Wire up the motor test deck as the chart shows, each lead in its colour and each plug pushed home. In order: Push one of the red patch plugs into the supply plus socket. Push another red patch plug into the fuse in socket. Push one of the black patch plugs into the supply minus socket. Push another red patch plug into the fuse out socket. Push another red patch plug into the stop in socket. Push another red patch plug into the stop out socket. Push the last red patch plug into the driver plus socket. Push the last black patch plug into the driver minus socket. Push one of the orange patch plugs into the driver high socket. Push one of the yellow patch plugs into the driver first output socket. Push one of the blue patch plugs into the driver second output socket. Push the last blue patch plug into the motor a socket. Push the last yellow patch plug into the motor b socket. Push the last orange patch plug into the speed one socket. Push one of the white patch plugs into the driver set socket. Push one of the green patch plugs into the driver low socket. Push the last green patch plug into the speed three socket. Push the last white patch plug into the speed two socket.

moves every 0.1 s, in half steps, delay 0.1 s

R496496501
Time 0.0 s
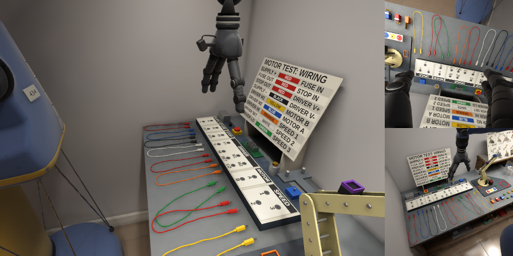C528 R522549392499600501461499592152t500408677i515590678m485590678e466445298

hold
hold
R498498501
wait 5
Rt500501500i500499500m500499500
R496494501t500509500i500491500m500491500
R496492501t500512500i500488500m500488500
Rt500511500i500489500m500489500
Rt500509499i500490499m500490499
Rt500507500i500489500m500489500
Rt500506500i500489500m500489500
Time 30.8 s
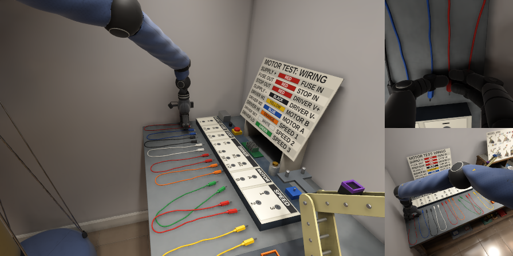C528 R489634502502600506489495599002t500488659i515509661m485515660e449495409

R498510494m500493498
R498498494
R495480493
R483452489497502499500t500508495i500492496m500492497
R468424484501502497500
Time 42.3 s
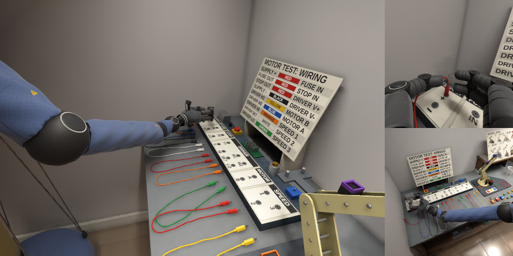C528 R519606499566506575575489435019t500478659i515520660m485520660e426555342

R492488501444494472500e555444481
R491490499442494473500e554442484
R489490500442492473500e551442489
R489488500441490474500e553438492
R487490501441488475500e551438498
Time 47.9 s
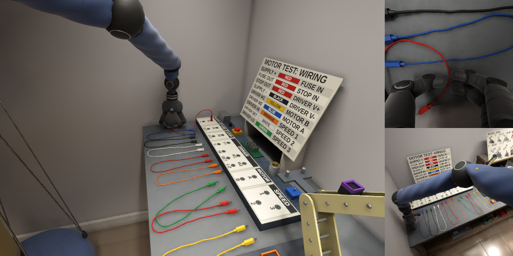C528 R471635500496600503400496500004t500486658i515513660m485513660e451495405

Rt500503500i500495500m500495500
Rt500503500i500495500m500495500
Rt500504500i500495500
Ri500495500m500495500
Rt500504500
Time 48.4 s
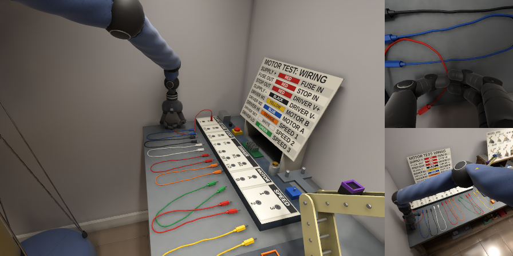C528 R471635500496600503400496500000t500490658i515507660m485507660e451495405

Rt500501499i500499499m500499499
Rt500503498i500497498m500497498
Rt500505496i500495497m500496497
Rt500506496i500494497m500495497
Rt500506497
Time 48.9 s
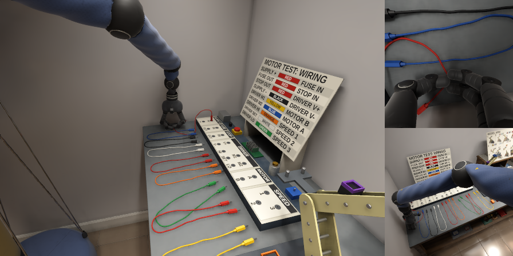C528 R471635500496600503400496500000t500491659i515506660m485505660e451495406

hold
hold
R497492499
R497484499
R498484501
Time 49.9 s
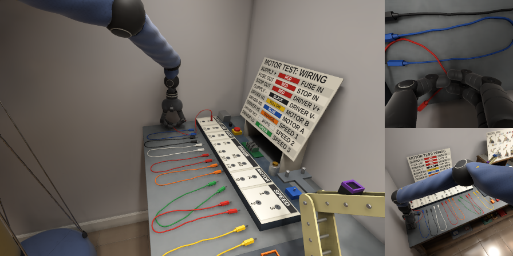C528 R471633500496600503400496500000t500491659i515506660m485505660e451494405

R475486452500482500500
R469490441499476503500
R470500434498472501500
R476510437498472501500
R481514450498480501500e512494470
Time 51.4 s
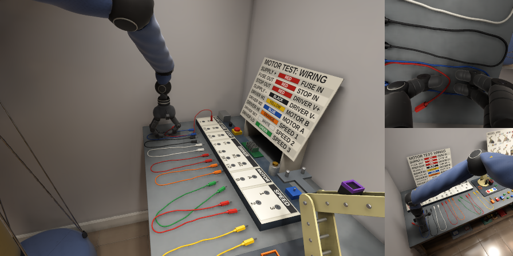C528 R463634479497600501404497473023t500476659i515522660m485522660e461489386

hold
hold
R498494501
R498482501
R498470501
R498462501
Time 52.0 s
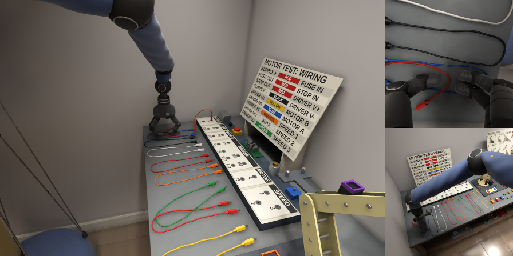C528 R463633479497600501404497473028t500474659i515524660m485524660e461489386

R496460501t500505500i500496500m500496500
R493456516t500503499i500499500m500499500
R489450532t500504498i500498499m500498499
R488446541t500499500i500499500m500499500
R487446539t500501499i500498499m500498499
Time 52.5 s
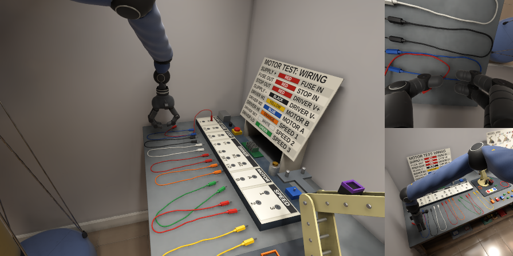C528 R462621483497600502404497473022t500478658i515522660m485522659e463483386

R488444541t500503499i500497499m500497499
R486450535t500500501i500500501m500500501
R492468523t500501500i500499500m500499500
Rt500499501i500500501m500500501
R498496501t500502499i500498499m500498499
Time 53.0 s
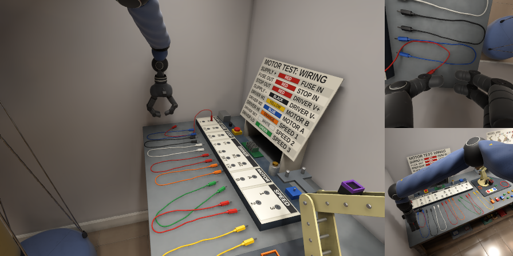C528 R460610491497600501404497473020t500478658i515521660m485521660e462477392

Rt500501500i500499500m500499500
R499494503t500500501
R507480508501510502500t500499501
R520470514503522501500
R536486521503542501500e495510510
R546514525501558502500e486530518
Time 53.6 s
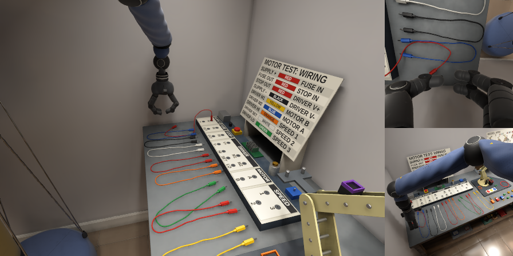C528 R462607493496600502402497480018t500479659i515520660m485520660e462476391

R544534526501566502500
R536542522501568502500
R525544516501568502500
R518542508501564502500
R508536505500550500500
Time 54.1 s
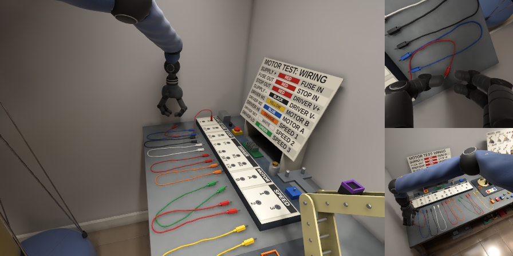C528 R472614498495600505405494531019t500478659i515520660m485520660e458487396

R503530503500534500500
R499518503
hold
hold
R498496501500502500500
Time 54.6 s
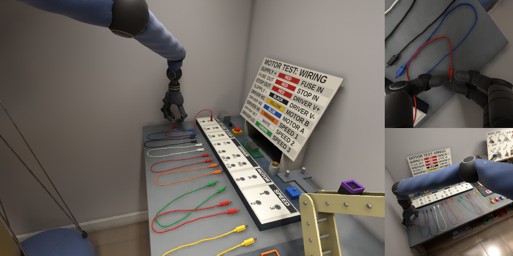C528 R474622499495600506420493560019t500478659i515520660m485520660e455494396

hold
hold
R490512502
R484526502501498497500
R482538503
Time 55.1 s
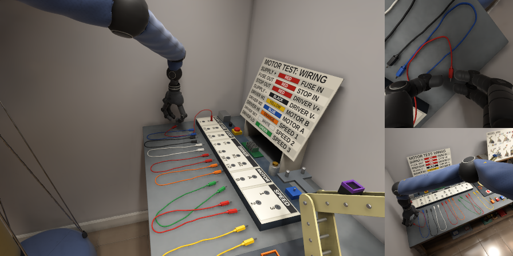C528 R474622499495600506421492560019t500478659i515520660m485520660e455494397

R486538503
R490536502
R496528500
R497524499
R496518501
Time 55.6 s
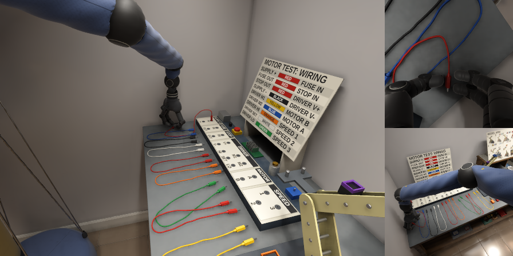C528 R471632500496600506420493560019t500478659i515520660m485520660e452500398

R496508501
hold
hold
Rt500504501i500496501m500496501
hold
Ri500495500m500495500
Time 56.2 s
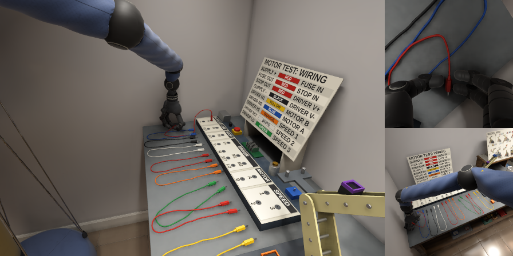C528 R471635500496600506420493560017t500479658i515519660m485519660e451502399

Rt500503501i500495500m500495500
Rt500503501i500495500m500495500
Ri500495500m500495500
Rt500498501i500495500m500500499
Rt500498500i500494499
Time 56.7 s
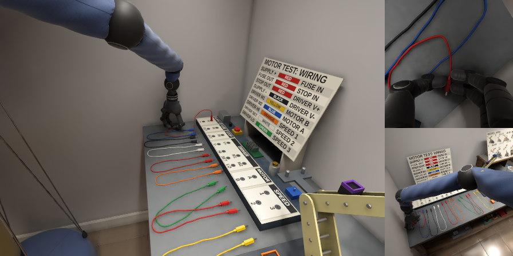C528 R471635500496600506420493560006t500484658i515513660m485513661e451502399

Ri500494499m500501499
Ri500494499
Rt500501500i500499499m500499500
Rt500504499i500499498m500497499
Ri500499498
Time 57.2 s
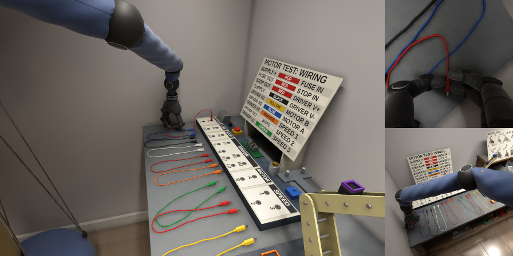C528 R471635500496600506420493560005t500483658i515507660m485514660e451502399

hold
R498500501
hold
hold
R498492501
R498482501500502500500e503490501
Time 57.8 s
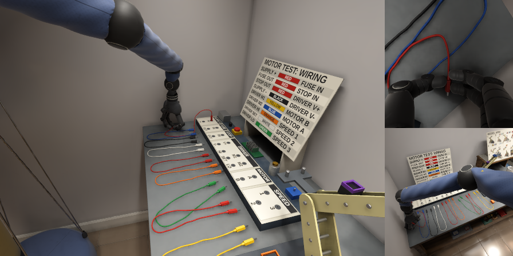C528 R471635500496600506420493559004t500484658i515509660m485514660e451502399

R502472499506510500500i500497499e514488471
R505464496516520498500m500498499
R510466492526534496500t500503499i500497499m500497499
R512472491533546498500i500496499
R514478492539552500500t500504498i500496498m500496498
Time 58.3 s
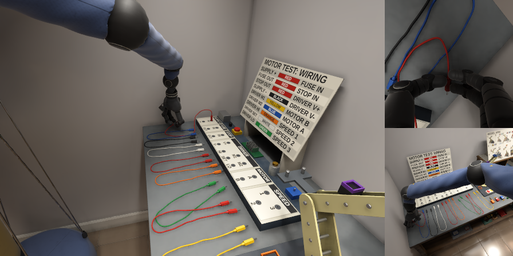C528 R473628500499599517429488569003t500485658i515508660m485512660e457501386

R517478494540554504500t500505498i500495498
R519478493541552506500m500495498
R523478493540552508500t500506497i500495497e485554390
R524480491540552510500i500494497m500494498e479554395
R527478492541552512500t500507496m500494497
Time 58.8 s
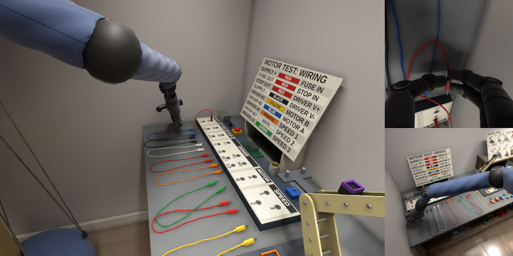C528 R479622498511587548472457586002t500485658i515507660m485512660e458513355

R530482488541550512500t500508496i500493496m500493497
R532480490540550515500
R532482488541550518500
R534482489541548518500t500509495i500492495m500492496e454560441
R538484487541548518500e452558448
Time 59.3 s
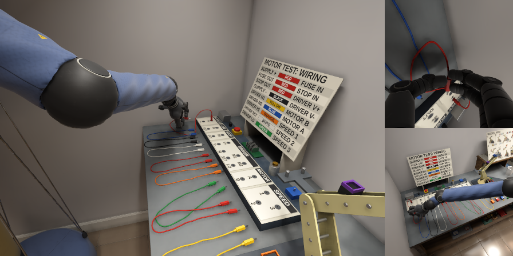C528 R488617496524572565513432572001t500485658i515507660m485512660e450528334

R539482489544546519500t500510494i500491495m500491495e450558459
R540484487545546521500
R542484486545544521500
R542486486543544522500t500512493i500490494m500490494
R544488485545542523500
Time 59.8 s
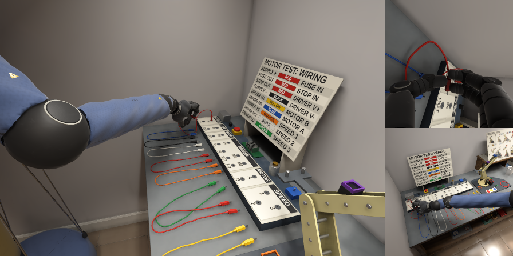C528 R500612493541552575554420526001t500485658i515507660m485512660e438542324

R546488486545542523500e443556503
R546490485545540523500t500513492i500489493m500489494e444554511
R544490487547540523500e443556520
R544494485550538524500e440556527
R544494487551536521500t500514491i500488492m500487493e441554536
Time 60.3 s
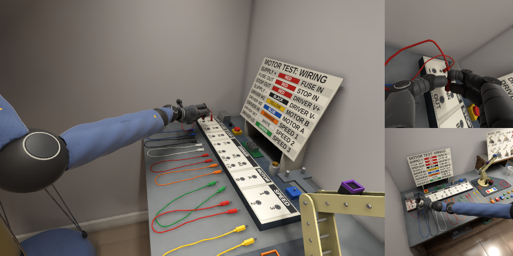C528 R513609489558534574572436474001t500486658i515507660m485512660e424556324

R546496486553534520500e439552547
R542500488553532520500e440550555
R540504487555530520500t500516490i500487492e442544561
R534510489556526517500
R529514491553520514500i500486492m500486492
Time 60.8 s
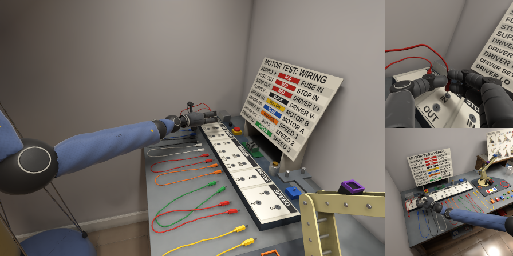C528 R526609485572515568569474432001t500486658i515507660m485512660e409568334

R519520495543514511500
R511522496528508506500
R504514499516504502500t500517489i500486491m500485492
R500504500t500514492i500488493m500487494
Rt500512493i500489494m500489495
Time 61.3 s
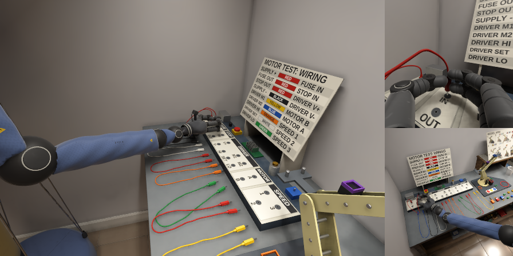C528 R531613483577502564564500423001t500486659i515506661m485512661e400574346

Rm500489494
Rt500513492
hold
R501496502
hold
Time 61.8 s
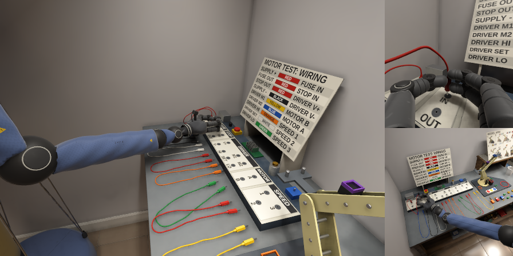C528 R531613483577502564564500423000t500486659i515506661m485511661e400574347

hold
hold
R505502507
R513508510497500499500
R511510511
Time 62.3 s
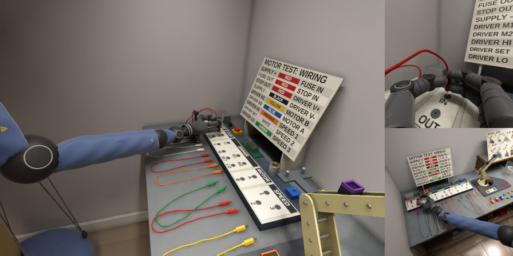C528 R531614484577502563564500423000t500486659i515506661m485511661e400574348

R501512504
R496510501
R497508499
R498504501
hold
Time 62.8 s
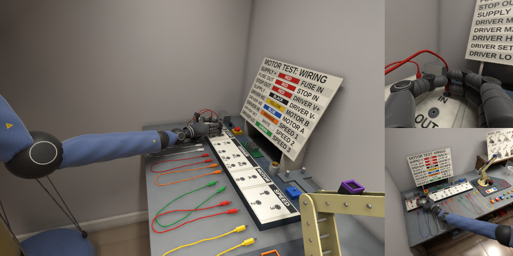C528 R533617485577502564564499423001t500486659i515506661m485511661e401573351

hold
R498504501
R498510501t500515491i500488492m500487493
R496514501t500516490i500486491m500486492e506496510
R496518501t500518488i500485490m500485491e507496512
R498518501
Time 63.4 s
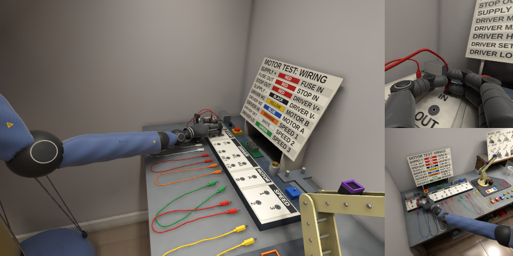C528 R533619485577502564564499423000t500486659i515506661m485512661e401573353

R498522501
R498526501
R498522501
R498524501
hold
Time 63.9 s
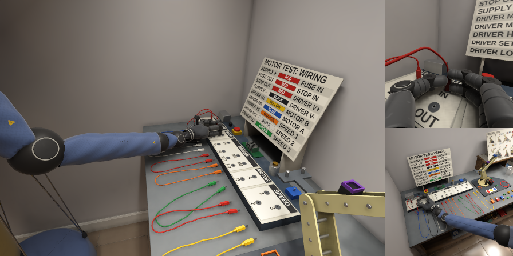C528 R533620485577502564564499423000t500486659i515506661m485511661e402572354

hold
R498512501
R497500499500500500500t500517489
R498498501t500512492i500492494m500490494
R496496501t500502497i500504497m500500497
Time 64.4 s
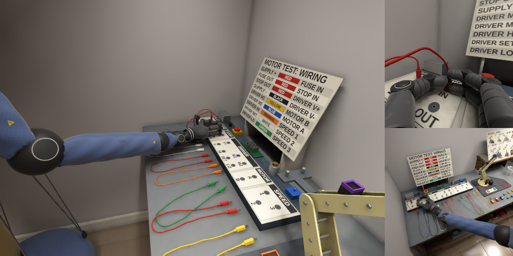C528 R533620485577502564564499423000t500486659i515506661m485511661e401573354

R496494501t500494500i500512499m500507499
R496492500t500493501i500513500m500508500
R492482495t500492502i500511501m500508501
R483472489t500497500i500504500m500503500
R474462482t500498499i500502500m500502500
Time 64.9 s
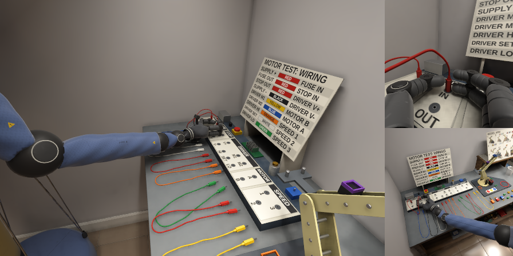C528 R533619485577502564564499423016t500480659i515518660m485519660e401573352

R468458478e491506450
R467454476e492504447
R468458478e490504452
R479472489
R490488497
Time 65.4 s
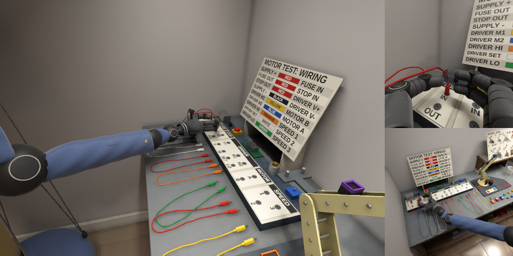C528 R526609478577502563563499423019t500478658i515520660m485520660e397575339

hold
hold
hold
hold
hold
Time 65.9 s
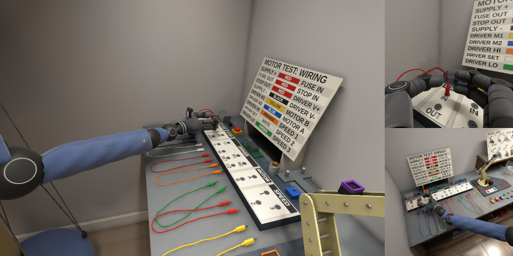C528 R525608478577502563564499423019t500478658i515520660m485520660e397575337

R497498499
hold
hold
hold
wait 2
R494482500490498497500
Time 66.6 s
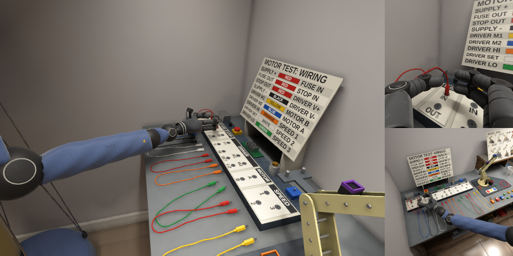C528 R525608478577502564564499423019t500478658i515520660m485520660e397575337

R489468500478496498500
R484466498462488495500
R476474499448480492500e566452425
R474482495443472490500
R474490495442466488500
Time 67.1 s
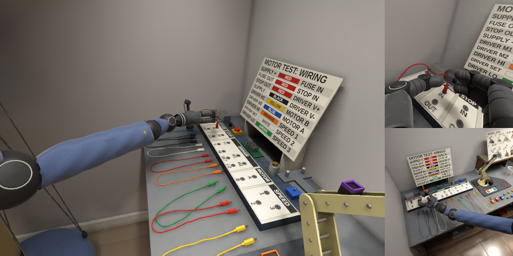C528 R521602477571518568570473434019t500478658i515520660m485520660e404570326

R473498496443462486500
R473500496447462484500
R473502496449460483500e578424463
R474506495449458483500
R476506494449456483500
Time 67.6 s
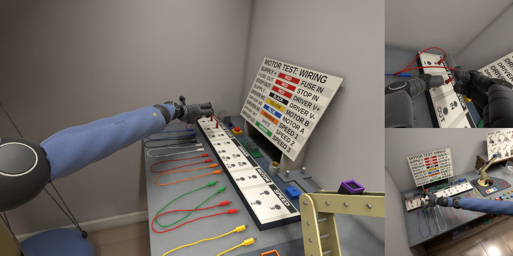C528 R514604476553542573577440479020t500478658i515520660m485521660e423554313

R475510497449454485500
R477510496451454485500
R480510497449454485500e572424526
R480512497450454487500e573424538
R482510498451452489500
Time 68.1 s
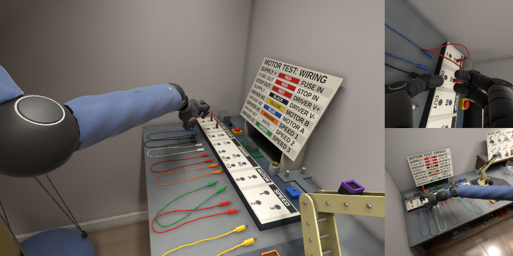C528 R508608475535566567562431536020t500478658i515520660m485521660e440536313

R480514499451452491500
R483512500452452493500
R484514502451450495500
R487514501450450498500
R487514501451452500500e546430624
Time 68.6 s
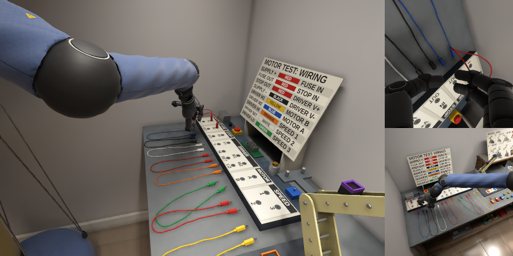C528 R503613473517587546529450582020t500478658i515520660m485521660e454520328

R488514502451452502500
R492512501450454504500
R492514501451456506500
R493514503462468506500
R493518505474478504500
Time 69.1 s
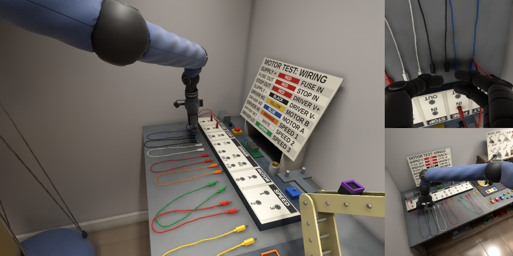C528 R501619472505599516494484599020t500478658i515520660m485521660e461505359

R494512500486490503500
hold
hold
hold
hold
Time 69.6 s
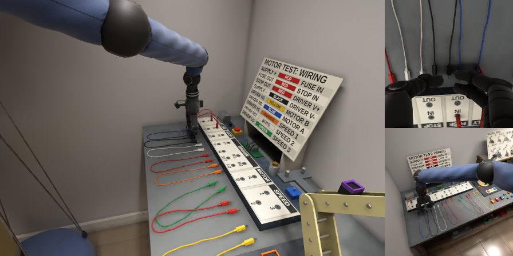C528 R500621472501600505485495599020t500478658i515520660m485521660e460503371

hold
R497498503
hold
hold
hold
R477510500
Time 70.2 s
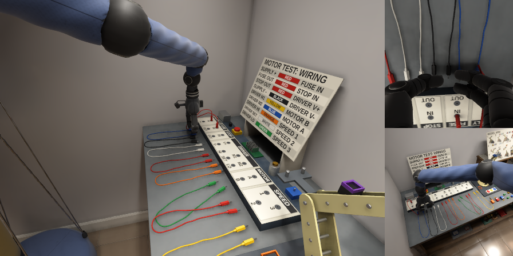C528 R500622472502600505485496599020t500478658i515520660m485521660e460503372

R459524499
R451536495
R457540495
R473538497
R489530500
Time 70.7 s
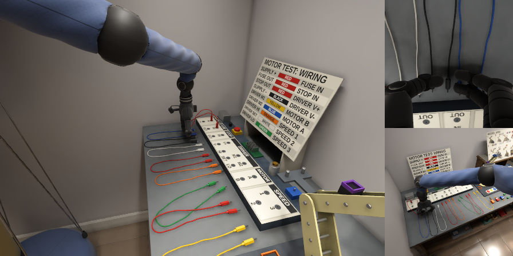C528 R492629471502600505485496599020t500478658i515520660m485521660e458508369

R496520501
R499514503
R510504503
R519498504
R525498503m500499500
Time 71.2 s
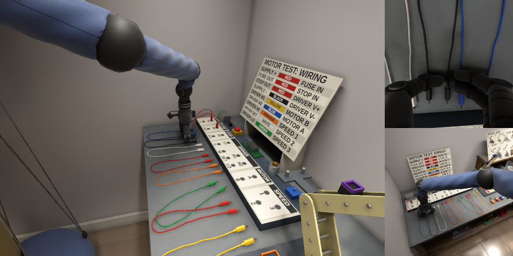C528 R491634472501600505485495599020t500478658i515520660m485521660e457511371

R523498504
R514498503
R505500502497500499500
hold
Rm500501501
